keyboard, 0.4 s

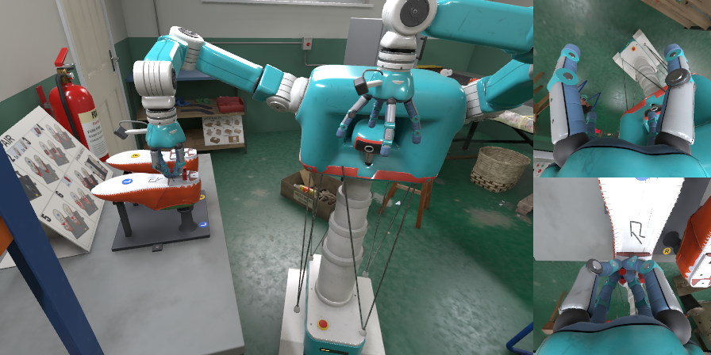R -218 335 589, 0 100 1, 50 0 87, 5, tips 0 -9 123, 9 0 123, 0 10 123, -9 0 122. L 228 209 532, 0 100 0, -99 0 16, 126, tips 0 73 123, 73 0 123, 0 -73 123, -73 0 123. Base. Camera 535, 1 51 86, 100 -2 0

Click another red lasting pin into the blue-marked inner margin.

R> f5 x5 middle 1 0 0
